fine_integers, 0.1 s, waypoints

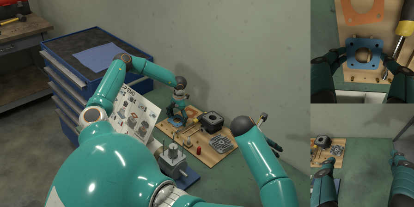R 462 -252 306, 70 6 -72, 8 -100 0, 126, tips 0 -75 146, 12 74 147, -12 74 147. L 574 257 25, 1 2 -100, 2 -100 -2, 81, tips 0 53 145, 12 -45 147, -12 -45 147. Base. Camera -290 -567 1017, 52 61 -60, 76 -65 0
46230,-25249,30602,-28817,-1246,-11723,12610,0,-7496,14555,1152,7372,14671,-1152,7373,14670,57403,25692,2505,-31223,-258,-228,8093,0,5264,14547,1152,-4541,14669,-1152,-4538,14656,0,0,0

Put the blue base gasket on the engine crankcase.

46220,-25282,30605,-28892,-1316,-11521,12610,0,-7487,14560,1151,7360,14675,-1152,7360,14675,57216,25706,10788,-31110,-294,-268,6589,0,4770,14603,1151,-4283,14670,-1151,-4190,14659,6,-6,-1
